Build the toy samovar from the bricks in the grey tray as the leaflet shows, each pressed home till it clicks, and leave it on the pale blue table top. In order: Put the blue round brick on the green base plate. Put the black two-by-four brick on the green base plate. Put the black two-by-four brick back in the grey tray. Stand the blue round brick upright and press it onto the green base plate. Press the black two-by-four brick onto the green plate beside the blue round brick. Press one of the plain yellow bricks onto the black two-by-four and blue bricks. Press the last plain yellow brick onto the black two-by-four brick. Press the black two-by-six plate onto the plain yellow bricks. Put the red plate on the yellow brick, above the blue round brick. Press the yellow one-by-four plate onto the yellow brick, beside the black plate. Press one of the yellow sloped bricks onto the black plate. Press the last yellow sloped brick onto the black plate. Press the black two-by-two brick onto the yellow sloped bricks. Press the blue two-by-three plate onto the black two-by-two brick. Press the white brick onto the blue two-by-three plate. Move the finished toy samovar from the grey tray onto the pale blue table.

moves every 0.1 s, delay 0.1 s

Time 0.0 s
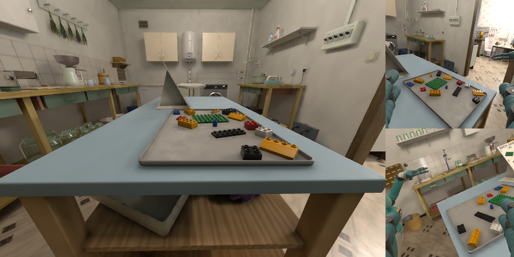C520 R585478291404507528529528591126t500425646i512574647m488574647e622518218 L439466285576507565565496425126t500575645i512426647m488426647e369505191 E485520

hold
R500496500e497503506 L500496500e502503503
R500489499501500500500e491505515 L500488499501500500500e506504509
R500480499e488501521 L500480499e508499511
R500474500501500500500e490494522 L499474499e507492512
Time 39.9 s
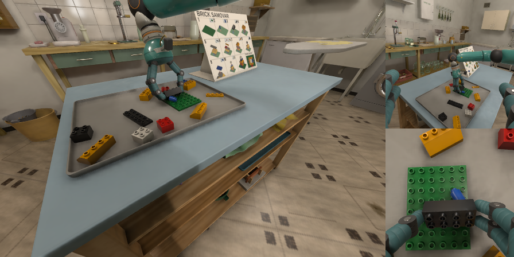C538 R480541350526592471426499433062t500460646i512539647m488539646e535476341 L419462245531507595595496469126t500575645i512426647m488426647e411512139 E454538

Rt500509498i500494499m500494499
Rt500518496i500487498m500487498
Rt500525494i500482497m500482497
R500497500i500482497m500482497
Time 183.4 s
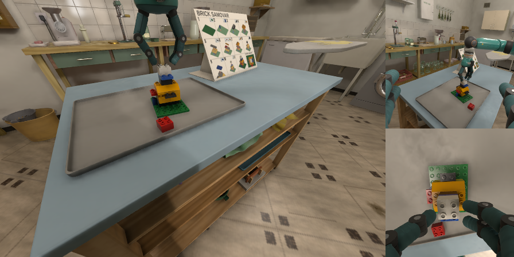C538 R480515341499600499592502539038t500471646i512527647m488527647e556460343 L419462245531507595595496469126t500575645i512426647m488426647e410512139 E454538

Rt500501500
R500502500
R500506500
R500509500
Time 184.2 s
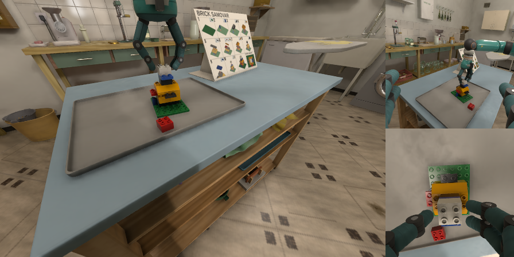C538 R479518340499600499592502539042t500470645i512529647m488529647e556462343 L419462245531507595595496469126t500575645i512426647m488426647e410512139 E454538

hold
hold
Rt500505500i500495500m500495500
hold
Ri500495500m500495500
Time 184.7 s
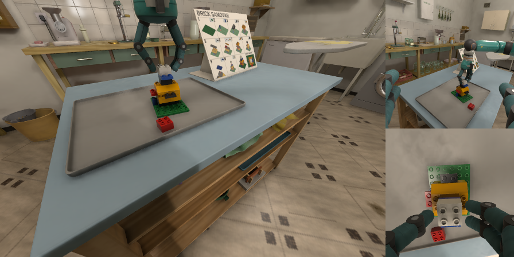C538 R479519340498600499592502539038t500472645i512527647m488527647e556462343 L419462245531507595595496469126t500575645i512426647m488426647e410512139 E454538

Rt500505500i500495500m500495500
Rt500504500i500495500m500495500
Rt500504500i500495500m500495500
Rt500503499i500497499m500497499
Rt500512496i500491497m500491497
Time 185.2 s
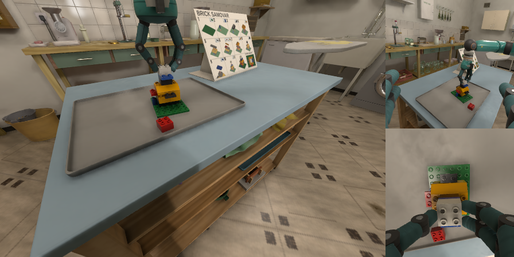C538 R479519340499600499592502539028t500477645i512522647m488522647e556462343 L419462245531507595595496469126t500575645i512426647m488426647e410512139 E454538

Rt500520492i500485495m500485495
Rt500522491i500484494m500484494
R501495500t500522491i500483494m500483494
R503486502
R511482507
R524488514
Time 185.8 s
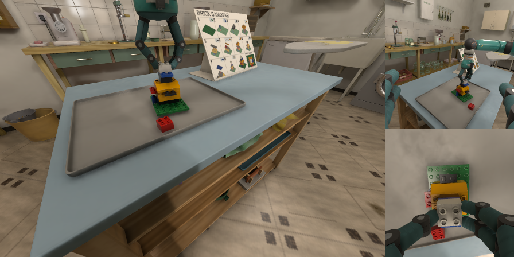C538 R480516341498600499592502539026t500478645i512521646m488521646e556461343 L419462245531507595595496469126t500575645i512426647m488426647e410512139 E454538

R534494518
R537498521
R537500521
R537500521
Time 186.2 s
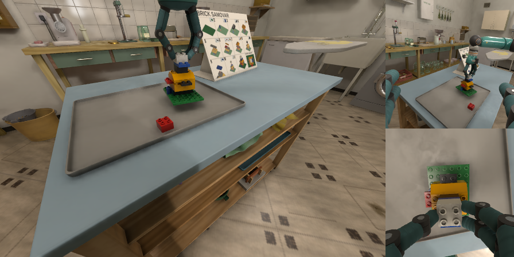C538 R492513348498600499592502539026t500478645i512521646m488521646e568456340 L419462245531507595595496469126t500575645i512426647m488426647e410512139 E454538

R537499521
R537500521
R537500520
R537500521
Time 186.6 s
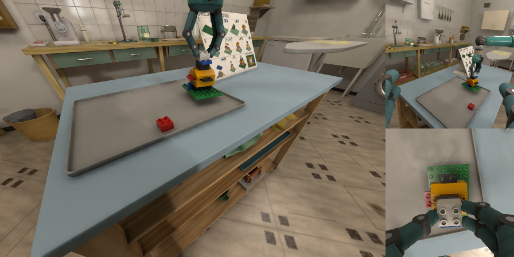C538 R508513357498600499592502539026t500478645i512521646m488521646e581450335 L419462245531507595595496469126t500575645i512426647m488426647e410512139 E454538

R537499521
R537500521
R536500521
R536500520
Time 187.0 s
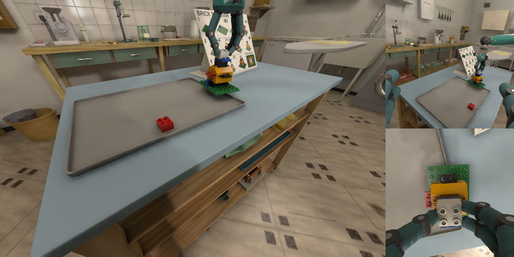C538 R524514366498600499592502539026t500478645i512521646m488521646e590443329 L419462245531507595595496469126t500575645i512426647m488426647e410512139 E454538

R537500520
R537500521
R531505517
R520512511501500499500
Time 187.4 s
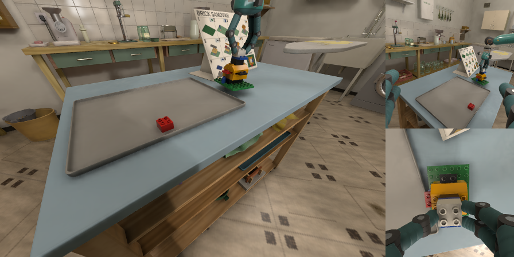C538 R540514375498600499592502539026t500478645i512521646m488521646e594439324 L419462245531507595595496469126t500575645i512426647m488426647e410512139 E454538

R511515506
R503511502
R501506501
R500502500
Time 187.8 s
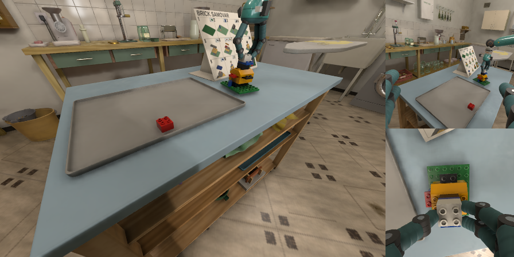C538 R546519378499600499592501539026t500478645i512521646m488521646e594439324 L419462246531507595595496469126t500575645i512426647m488426647e410512139 E454538

hold
hold
R500502500
R500503500
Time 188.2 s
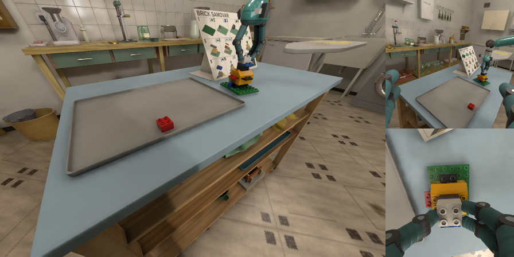C538 R546520378499600499592501539026t500478645i512521646m488521646e594439324 L419462245531507595595496469126t500575645i512426647m488426647e410512139 E454538

R500503500
hold
hold
R500501500
R500502500
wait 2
Rt500511496i500491497m500491497
R500501500t500500501i500499500m500499500
Rt500498500i500501500m500501500
Rt500497500i500503500m500503500
R500501500t500497500i500504500m500504500
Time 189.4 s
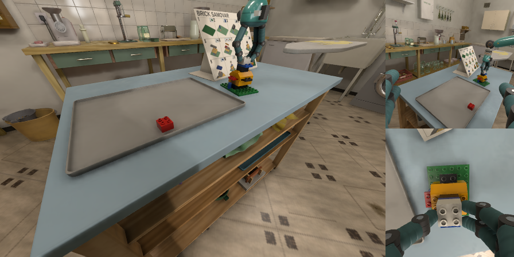C538 R546521378499600500592501539029t500476645i512522647m488522647e594440324 L419462245531507595595496469126t500575645i512426647m488426647e410512139 E454538

R500500500t500492500i500509500m500509500
R500495500t500484500i500516500m500516500
R500487499t500480500i500519500m500519500
R500476498501500501500i500515500m500515500
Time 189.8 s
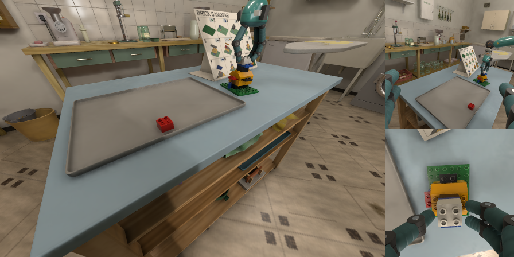C538 R546520378499600499592501539044t500469645i512530647m488530647e594439324 L419462246531507595595496469126t500575645i512426647m488426647e410512139 E454538

R500468496504500501500
R500468492509500501500
R500473488513500500500e514477475
R500477486514500500500
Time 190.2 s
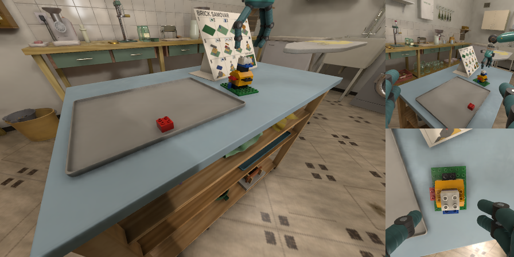C538 R546509377498600506592499539074t500454645i512545647m488545647e597432319 L419462246531507595595496469126t500575645i512426647m488426647e410512139 E454538

R500479486515500501500
R501480487515500501500
R501482487514500501500
R500485489512500501500
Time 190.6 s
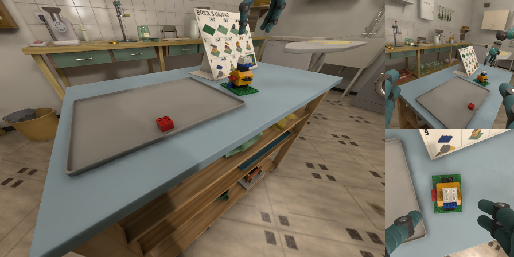C538 R546499371498596529592491537074t500454645i512545647m488545647e602422306 L419461246531507595595496469126t500575645i512426647m488426647e410512139 E454538

R500489492509500501500
R500494496
R500498499501500500500
hold
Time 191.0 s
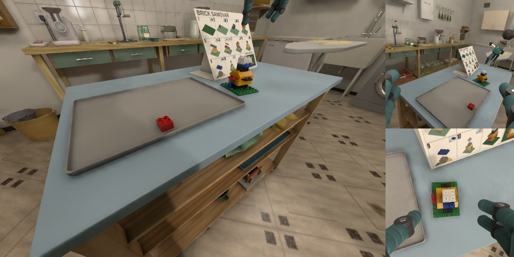C538 R546494368497591541592487536074t500454645i512545647m488545647e604417299 L419461246531507595595496469126t500575645i512426647m488426647e410512139 E454538

hold
hold
hold
hold
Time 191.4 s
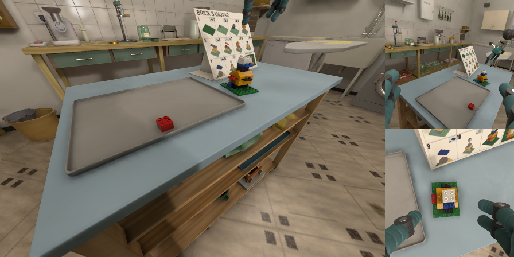C538 R546494368497591541592487536074t500454645i512545647m488545647e604417298 L419461246531507595595496469126t500575645i512426647m488426647e410512139 E454538

hold
hold
hold
hold
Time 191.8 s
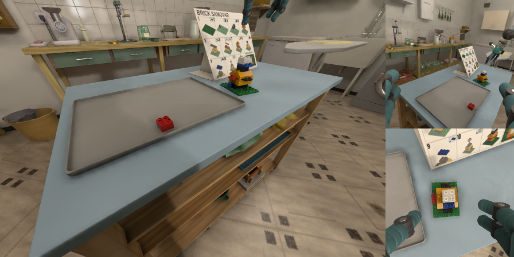C538 R546494368497591541592487536074t500454645i512545647m488545647e604417299 L419461246531507595595496469126t500575645i512426647m488426647e410512139 E454538

done
